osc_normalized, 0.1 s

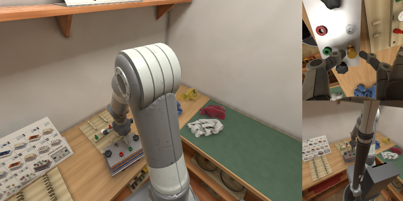R 477 -11 1020, 11 -1 -99, 99 -8 11, 35, tips 0 -30 176, 30 121 160, 0 28 178, -30 121 160. Base. Head -35 41. Camera 9 109 1719, 62 -43 -66, -57 -82 0

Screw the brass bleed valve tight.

[0.000, 0.000, 0.000, 0.000, 0.001, 0.236, 0.55, 0.000, 0.000, 0.000, 0.000, 0.000, 0.000, 0.000, 0.000, 0.000, 0.000, 0.002, -0.006, 0.000, 0.000, 0.000, 0.000, 0.000]
